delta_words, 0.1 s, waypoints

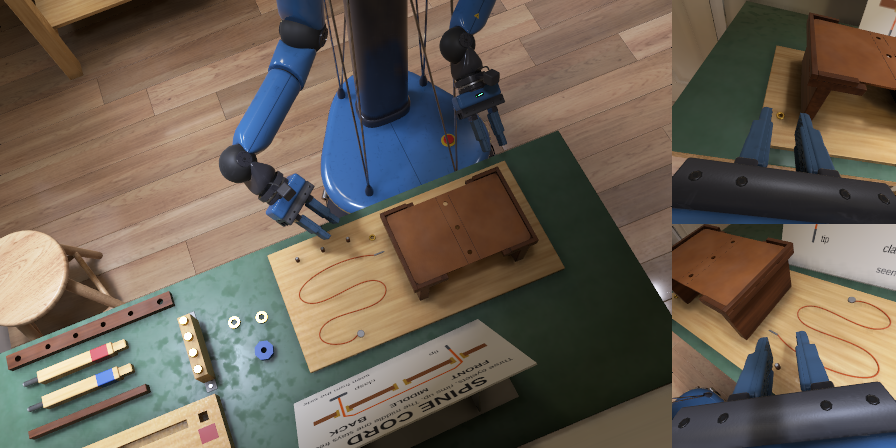R -147 1244 497, 73 56 -40, -48 0 -88, 28. L 208 1280 691, 32 47 -82, -93 0 -36, 28. Base. Camera 1375, -10 92 37, 99 10 0

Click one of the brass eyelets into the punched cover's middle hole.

R left 1 L left 1 tipaway 0 B500500500
